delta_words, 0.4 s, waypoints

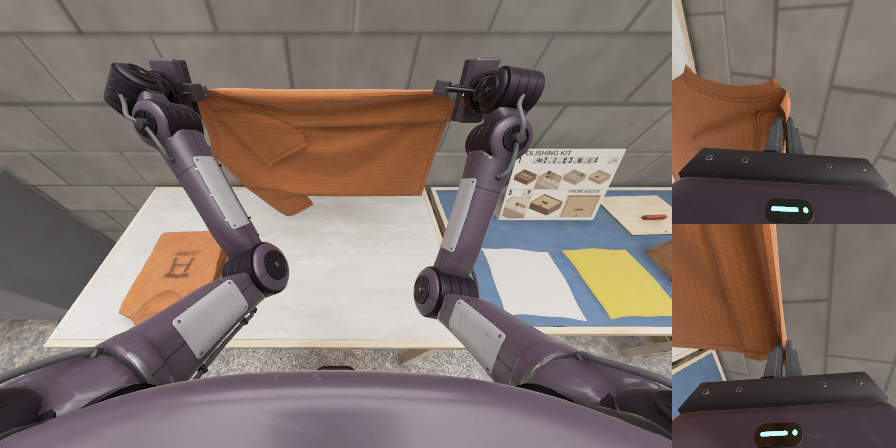R 282 234 585, 0 36 93, 0 -93 36, 4. L -327 236 588, 1 36 93, 0 -93 36, 5. Base. Head 0 52. Camera 783, 0 79 61, 100 0 0

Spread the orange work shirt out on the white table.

R right 1 down 1 away 40 tipaway 3 close 4 L right 1 down 1 away 42 tipaway 3 close 5 B500500500 E499500
